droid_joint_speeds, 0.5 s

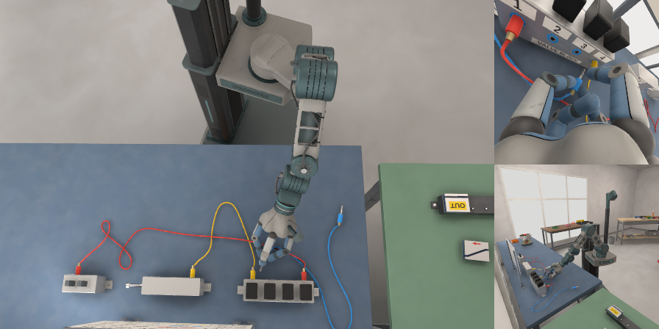R joints 22 56 31 115 13 -16 104, 264 -616 42, -5 -78 -62, -100 6 0, 10, tips 0 -14 158, 37 0 157, 0 14 158, 24 0 99. Torso joints 552. Base. Camera 307 -721 1292, -15 27 -95, 94 35 -5

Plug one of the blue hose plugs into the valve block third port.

[0.01, 0.01, -0.04, 0.02, -0.03, 0.02, -0.03, 1.00, 0.000, 0.000, 0.000, 0.000, 0.000, 0.000, 0.000, 0.000, 0.000, 0.000, 0.000, 0.000, 0.000, 0.000, 0.000, 0.000]
